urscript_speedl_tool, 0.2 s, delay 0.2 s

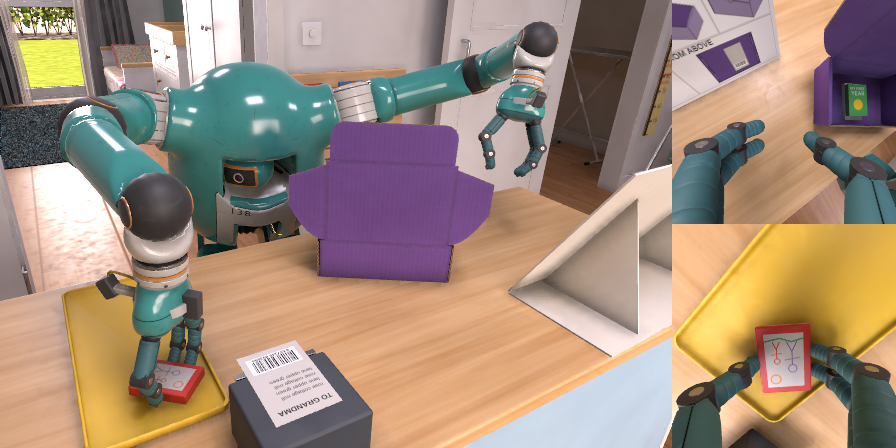R -197 448 493, -6 100 2, 20 -1 98, 51, tips 0 -33 145, 12 34 147, -12 35 146. L 336 297 923, -19 93 -33, -98 -18 6, 42, tips 0 30 146, 12 -29 146, -12 -29 146. Base. Camera 1269, 1 42 91, 100 -3 0

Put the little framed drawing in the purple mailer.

speedl(in_tool([0.022, 0.038, -0.221, 0.00, 0.00, -0.13]), a=5) # right
rq_move(182) # right
set_thumb([0.000, 0.000, 0.000]) # right
set_index([0.000, 0.000, 0.000]) # right
set_middle([0.000, 0.000, 0.000]) # right
speedl(in_tool([0.000, 0.000, 0.000, 0.00, 0.00, 0.00]), a=5) # left
rq_move(170) # left
set_thumb([0.000, 0.000, 0.000]) # left
set_index([0.000, 0.000, 0.000]) # left
set_middle([0.000, 0.000, 0.000]) # left
set_base([0.000, 0.000, 0.00])
